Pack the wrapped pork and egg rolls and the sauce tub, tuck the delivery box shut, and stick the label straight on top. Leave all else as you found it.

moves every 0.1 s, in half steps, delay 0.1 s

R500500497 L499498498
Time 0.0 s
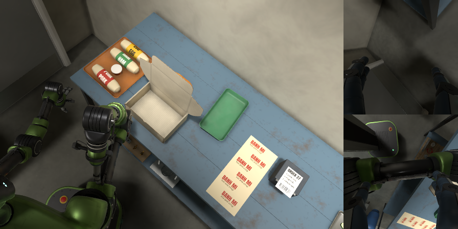C567 R456743305500600500515500599126t500425646i512574647m488574647e463767353 L365895437507588547487548413126t500575645i512426647m488426647e350828340

R500498497 L499496498
R500492497e500498500 L499492498e501490504
R499484498e500490500 L502484499e501482504
R499476498e500480500 L502474499e501472504
R499468498e500474500 L500466497e500464503
R500460497e500466500 L499458498e500456503
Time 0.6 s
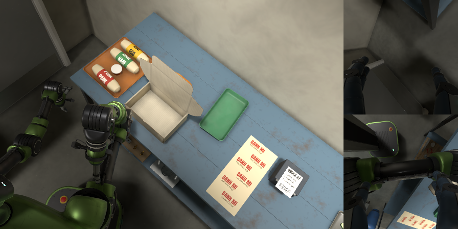C567 R456741305500600500515500599126t500425646i512574647m488574647e463765353 L365892437507588547487548413126t500575645i512426647m488426647e350826340

R500452497e500458500 L499452498e500450503
R500444497e500450500 L499444498e500446503
R499438498e500442500 L500436497e500444503
R499436498e500440500 L500434497e501442502
R498438497e500442500 L502436499e500442503
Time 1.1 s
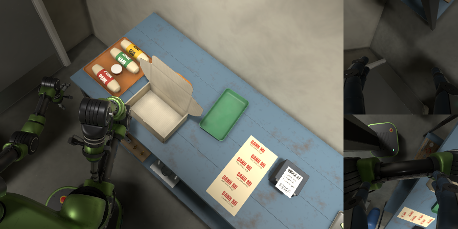C567 R456730305500600500515500599126t500425646i512574647m488574647e463755353 L365881436507588547487548413126t500575645i512426647m488426647e350816340

R499444496e500446500 L500442500e501442504
R500446497e500450500 L500444500e501444504
R500446497e500452500 L499446498e500444503
R500446497e500450500 L499444498e500444503
R500448497e500452500 L499446498e500444503
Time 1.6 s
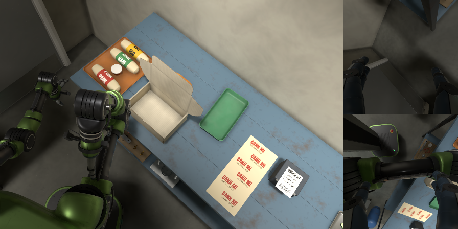C567 R456717305500600500515500599126t500425646i512574647m488574647e463740353 L365868437507588547487548413126t500575645i512426647m488426647e350803340

R499446498e500452500 L499446498e501444504
R499448498e500452500 L500446497e501444504
R499444498e500450500 L500444497e501444504
R500446497e500450500 L500444497e501444504
R500446497e500452500 L499446498e501444504
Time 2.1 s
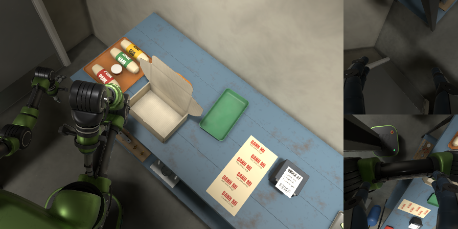C567 R456707305500600500515500599126t500425646i512574647m488574647e463732353 L365858437507588547487548413126t500575645i512426647m488426647e350794340

R500448497e500452500 L499446498e501444504
R500448497e500454500 L499448498e501444504
R500448497e500454500 L500446497e501444504
R499448496e500454500 L500448497e501442504
R498446497e500450500 L500444497e501442504
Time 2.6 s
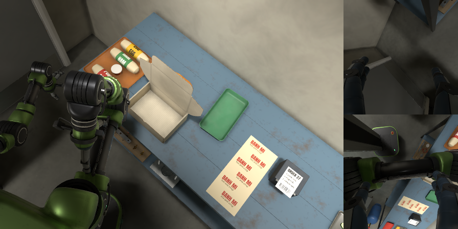C567 R456696305500600500515500599126t500425646i512574647m488574647e463720353 L365847437507588547487548413126t500575645i512426647m488426647e350783340

R498446497e500450500 L499444498e501442504
R499446498e500452500 L500444500e501442504
R500448497e500452500 L499446498e501444504
R500448497e500454500 L500446497e501444504
R500446497e500450500 L500444497e501444504
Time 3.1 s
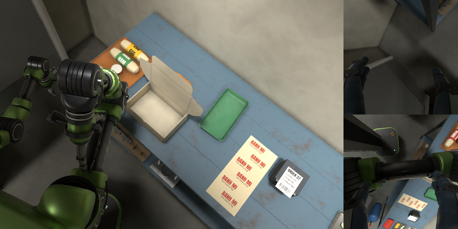C567 R456684305500600500515500599126t500425646i512574647m488574647e463707353 L365835437507588547487548413126t500575645i512426647m488426647e350770340

R500446497e500452500 L500446497e501442504
R500444497e500450500 L499444498e501442504
R500448497e500452500 L499446498e501442504
R499448498e500452500 L499446498e501442504
R498448497e500452500 L500446497e501442504
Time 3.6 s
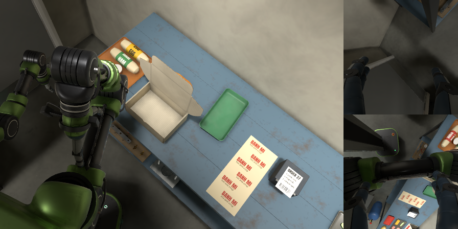C567 R456674305500600500515500599126t500425646i512574647m488574647e463698353 L365825437507588547487548413126t500575645i512426647m488426647e350761340

R498444497e500448500 L500444497e501442504
R499444496e500450500 L500444497e501442504
R500444497e500450500 L499444498e501442504
R500446497e500452500 L499446498e501442504
R500446497e500452500 L499444498e501442504
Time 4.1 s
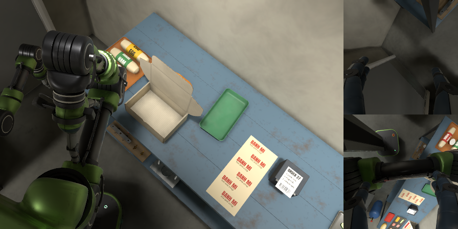C567 R456661305500600500515500599126t500425646i512574647m488574647e463685353 L365813437507588547487548413126t500575645i512426647m488426647e350748340

R500448497e500452500 L500444497e501442504
R500446497e500452500 L500444497e501442504
R499448496e500452500 L500446497e501442504
R499450496e500456500 L500450497e502442506
R498458497e499464498 L499456498e500440507
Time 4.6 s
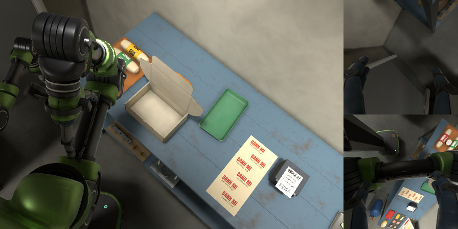C567 R456651305500600500515500599126t500425646i512574647m488574647e463676353 L365803437507588547487548413126t500575645i512426647m488426647e350739340

R499466498e499472498 L499464498e500450507
R499476498 L499474498e502462506
R500484497 L500484497e501478504
hold
hold
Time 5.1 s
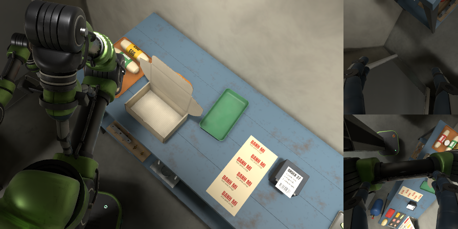C567 R456646305500600500515500599126t500425646i512574647m488574647e463670353 L365797437507588547487548413126t500575645i512426647m488426647e350730340

hold
hold
R503496498490502503500t500503500i500497500m500497500 L508494494503508500500t500497500i500504500m500504500
R512492499476504505500t500511500i500489500m500489500 L518492491504518502500t500488500i500512500m500512500
R521488501459506512500t500512500i500488500m500488500 L533490487505532504500t500488500i500512500m500512500
R531484504445508517500t500511499i500489499m500489499 L543486484506544505500t500489500i500511500m500511500
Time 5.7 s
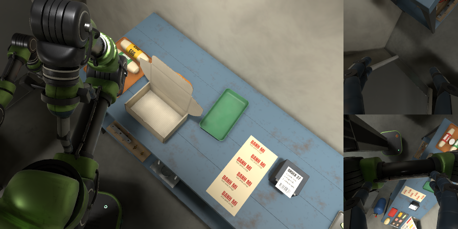C567 R457645305497599489517512598112t500434646i512564647m488564647e467673352 L367796436511587548479549416112t500565646i512436647m488436647e351731339

R536482508439510522500t500502500i500499500m500499500 L549486478508552507500t500489500i500511500m500511500
R540480510435510524500t500512501i500491501m500491501 L551484474509554508500t500489500i500511500m500511500
R543480510435512527500t500504500i500497500m500497500 L550484469507554510500t500489500i500511500m500511500
R545480513438512530500t500512501i500491501m500491501 L549484465507554510500t500498500i500502500m500502500
R549480515439514532500t500496499i500502499m500502499 L545482463506554511500t500488500i500509500m500509500
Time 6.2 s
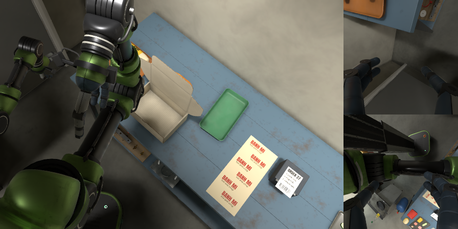C567 R466640306478582447517557580093t500445646i512555647m488555647e479690345 L378793431524586546446551433084t500551646i512450647m488450647e354736333

R552482518441514535500 L542484460506554511500t500499500i500501500m500501500
R556484520442516537500t500494499 L541484458504552512500t500489500i500509500m500509500
R561484521442516539500 L539484455504552512500t500502500i500499500m500499500
R567486522443516541500 L535484453503552513500
R571488524446518541500 L531484448501554514500
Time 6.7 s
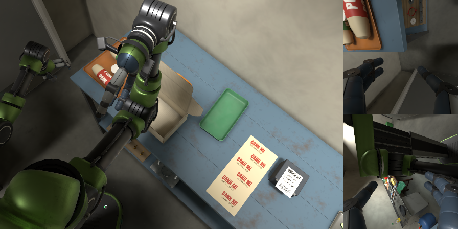C567 R476636310456548424506586551099t500441646i512558647m488558647e487704335 L387791423532587539423547457073t500545646i512455647m488455647e356739327

R574492524447518543500 L527484447501552514500
R578496523448520545500 L523484445501552517500
R585500523450520546500 L520482444501552517500
R590504522451520548500 L516482442499552518500
R596508520452520546500 L512482440499552518500
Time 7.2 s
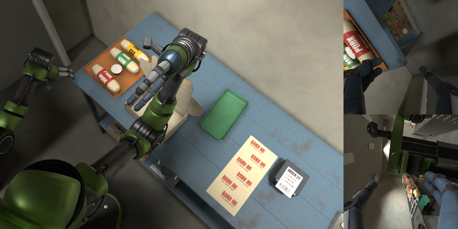C567 R494634316436495424478597513100t500441646i512558646m488558646e494721318 L393787411534591525407536494078t500548646i512453647m488453647e358744319

R599514517454522548500 L508482438499550521500
R603518517455522550500 L504480439499550521500
R607524514456522551500 L500480437497550522500
R611532510456522551500 L495478438497550522500
R613540506457522553500 L491478436495550524500
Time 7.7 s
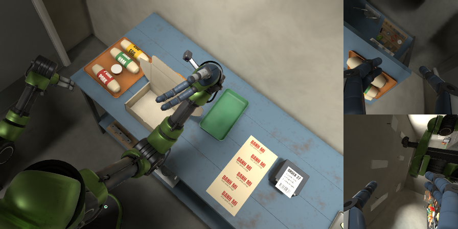C567 R515637320434453441448585490100t500441646i512558646m488558646e494731305 L394784399527595513406523525078t500548646i512453647m488453647e358746313

R617548501457522553500 L487476437497548525500
R619554497459522554500 L484474437495548526500
R620560492460522556500 L480472437495546529500
R620568489460520556500 L477470437495544529500
R618576483461520558500 L477474447494538525500
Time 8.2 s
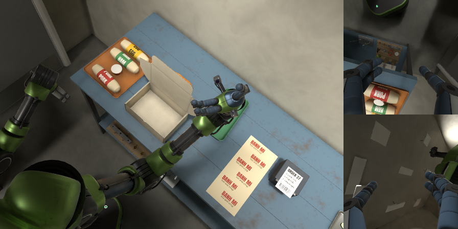C567 R540647322453417471418554480100t500441646i512558646m488558646e490741290 L391779386511599503417507556078t500548646i512453647m488453647e357749305

R615584480461518558500 L480478457495530519500
R612594475462516559500 L485486474497518512500
R608600473464516558500
R602608469465514560500
R598614467465512562500
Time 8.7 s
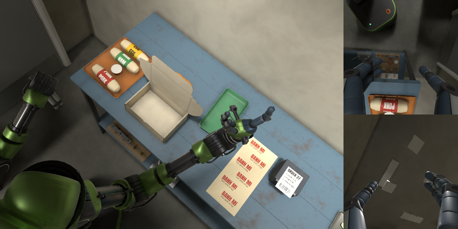C567 R566666318490401501402510482100t500441646i512558646m488558646e482748277 L388775379500600500427500569078t500548646i512453647m488453647e356751300

R587622466465508562500
R579628465466506564500
R567632466466504564500
R556636467467500563500
R544638472469498564500
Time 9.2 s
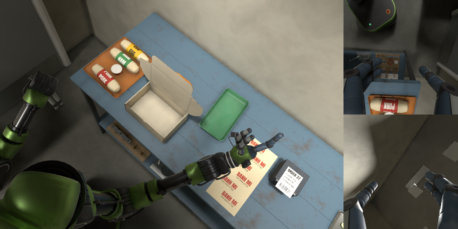C567 R585692313534410526408463491100t500441646i512558646m488558646e471752268 L388775379500600500427500569078t500548646i512453647m488453647e356751300

R531638474469494564500
R514636479470492566500
R499632486471488565500
R484626495473484563500
R470620503473480563500
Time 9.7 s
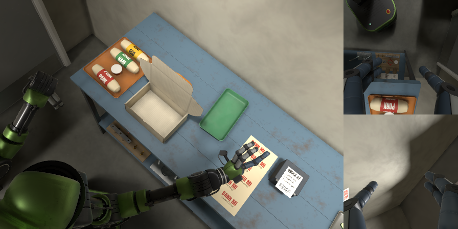C567 R591722309567442546435424500100t500441646i512558646m488558646e460755263 L388775379500600500427500569078t500548646i512453647m488453647e356751300

R453612511475476562500
R439602516473474561500
R426590522475470559500
R413578524475468559500
R401566525475468557500
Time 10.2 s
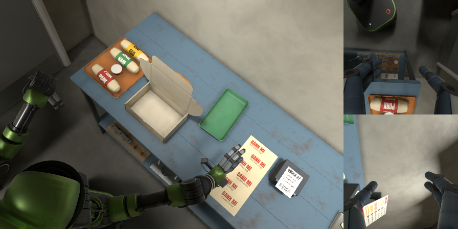C567 R578747314573489568477403509100t500441646i512558646m488558646e451755260 L388775379500600500427500569078t500548646i512453647m488453647e356751300

R394554526476466554500
R384542523475464552500
R382530520476464551500
R393520514477468543500
R415510510483476533500
